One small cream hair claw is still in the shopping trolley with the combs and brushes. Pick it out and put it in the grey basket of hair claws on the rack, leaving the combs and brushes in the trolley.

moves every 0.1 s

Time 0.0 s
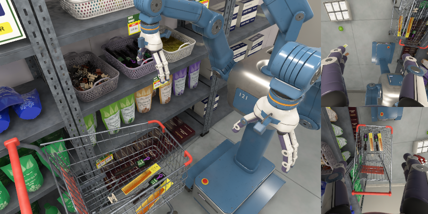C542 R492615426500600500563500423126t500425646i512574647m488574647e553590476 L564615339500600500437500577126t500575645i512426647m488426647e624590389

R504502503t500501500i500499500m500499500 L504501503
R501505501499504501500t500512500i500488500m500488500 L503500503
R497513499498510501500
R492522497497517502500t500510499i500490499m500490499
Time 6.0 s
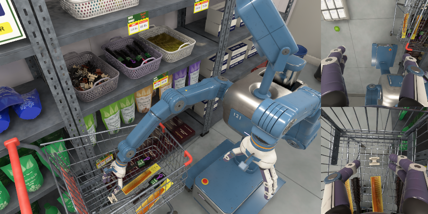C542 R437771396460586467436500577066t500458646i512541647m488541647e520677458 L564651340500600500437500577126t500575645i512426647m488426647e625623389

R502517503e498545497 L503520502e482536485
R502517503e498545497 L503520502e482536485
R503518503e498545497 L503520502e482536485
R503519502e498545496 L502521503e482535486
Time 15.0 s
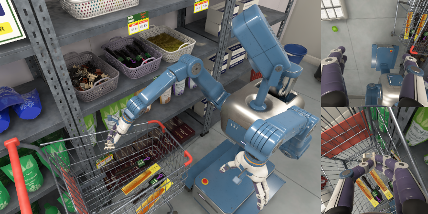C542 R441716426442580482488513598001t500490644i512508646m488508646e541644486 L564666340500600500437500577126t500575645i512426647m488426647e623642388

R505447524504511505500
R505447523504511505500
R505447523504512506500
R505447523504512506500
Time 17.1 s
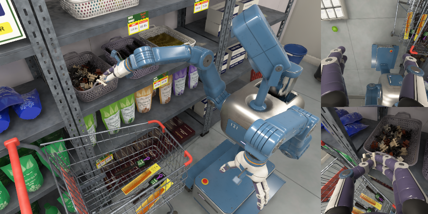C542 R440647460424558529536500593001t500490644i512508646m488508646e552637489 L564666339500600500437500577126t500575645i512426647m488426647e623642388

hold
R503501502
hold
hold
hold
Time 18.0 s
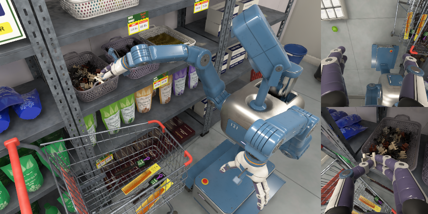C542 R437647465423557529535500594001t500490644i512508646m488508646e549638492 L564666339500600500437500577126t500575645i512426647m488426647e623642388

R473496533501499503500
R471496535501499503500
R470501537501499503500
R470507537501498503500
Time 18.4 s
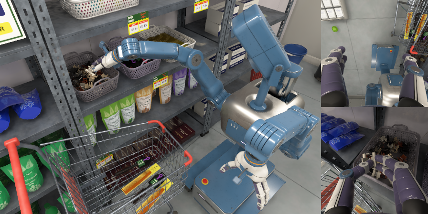C542 R423645479420554528533500594001t500490644i512508646m488508646e540643497 L564666339500600500437500577126t500575645i512426647m488426647e623642388

R472514535501498502500
R474519533501497502500
R476523531500497501500
R478524530500497501500
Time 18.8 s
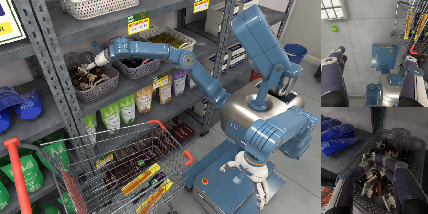C542 R410652492419552525530500596001t500490644i512508646m488508646e533648504 L564666339500600500437500577126t500575645i512426647m488426647e623642388

R482524527
R486523522500498501500
R491521517500498500500i500492496m500495498
R495519514
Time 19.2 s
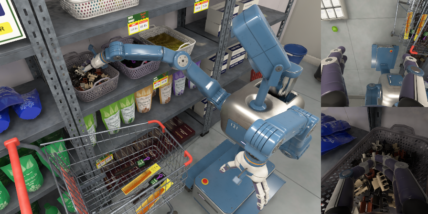C542 R402662501418552522526500596001t500491644i512508646m488508646e528653510 L564666340500600500437500577126t500575645i512426647m488426647e623642388

R498516511
R500512508500499501500
R502507505
hold
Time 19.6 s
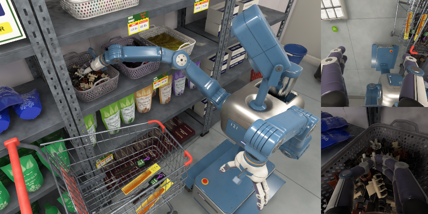C542 R400666504417552521525500597000t500491644i512508646m488508646e528654513 L564666340500600500437500577126t500575645i512426647m488426647e623642388

hold
hold
Rt500505498i500494498m500496499
Rt500502499i500498499m500499499
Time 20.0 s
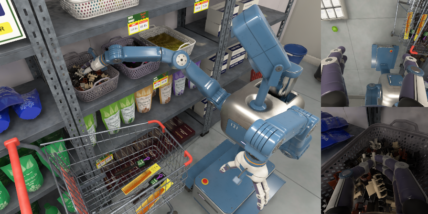C542 R400666504417552521525500597001t500490644i512508646m488508646e528654513 L564666339500600500437500577126t500575645i512426647m488426647e623642388

Rt500499500i500501500m500501500
Rt500497500i500503500m500503500
Rt500495500i500505500m500505500
Rt500490500i500509500m500509500
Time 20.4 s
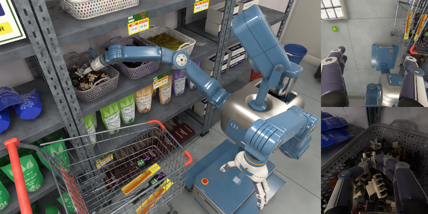C542 R400666504417552521525500597006t500488644i512511646m488511646e528654513 L564666340500600500437500577126t500575645i512426647m488426647e623642388

Rt500489501
Rt500490501
R505500501t500498500
R507494498500501500500t500502500
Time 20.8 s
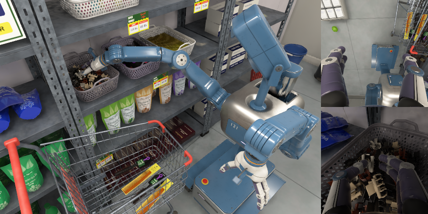C542 R400667504417552521525500597024t500477645i512518646m488518646e528654513 L564666340500600500437500577126t500575645i512426647m488426647e623642388

R510487494
R515481489500502500500
R519477484500502500500
R525474478500503500500
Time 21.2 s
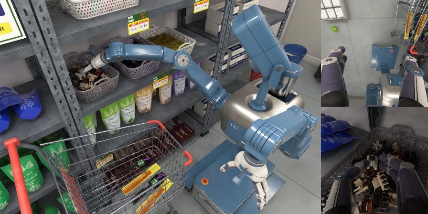C542 R404659499418552523527500596021t500480645i512518646m488518646e529652509 L564666340500600500437500577126t500575645i512426647m488426647e623642388

R530473473500503500500
R535473468500504500500
R538474465500504499500
R540482463499503499500
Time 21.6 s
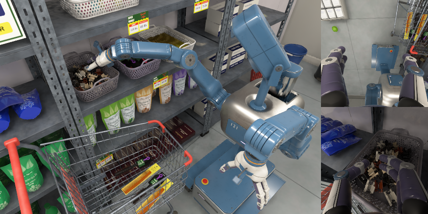C542 R416648486419552527532500595021t500480645i512518646m488518646e536645501 L564666340500600500437500577126t500575645i512426647m488426647e623642388

R540491463499503498500
R539499465499502497500
R536503467499501496500
R531504472498501497500
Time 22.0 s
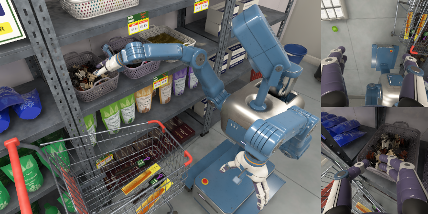C542 R431646470421554529534500594021t500480645i512518646m488518646e546640494 L564666339500600500437500577126t500575645i512426647m488426647e623642388

R527504476498501497500
R523503480499501498500
R518503485
R511502492500500499500
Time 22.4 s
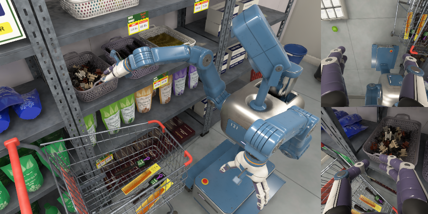C542 R439647462423557529536500593021t500480645i512518646m488518646e552637490 L564666340500600500437500577126t500575645i512426647m488426647e623642388

hold
R502500502
hold
hold
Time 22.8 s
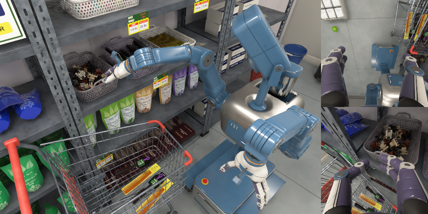C542 R441648460423557529536500593021t500480645i512518646m488518646e552637489 L564666340500600500437500577126t500575645i512426647m488426647e623642388

hold
hold
hold
hold
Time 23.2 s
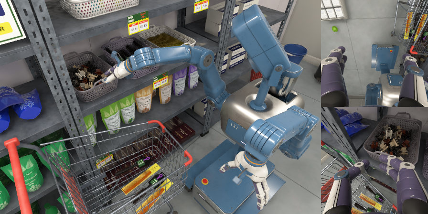C542 R441648460423557529536500593021t500480645i512518646m488518646e552637490 L564666340500600500437500577126t500575645i512426647m488426647e623642388

hold
hold
hold
hold
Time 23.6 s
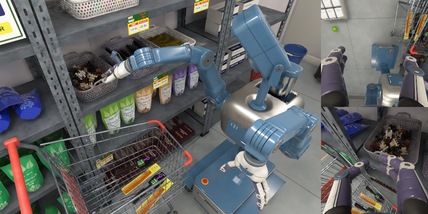C542 R441648460423557529536500593021t500480645i512518646m488518646e552637490 L564666340500600500437500577126t500575645i512426647m488426647e623642388

done
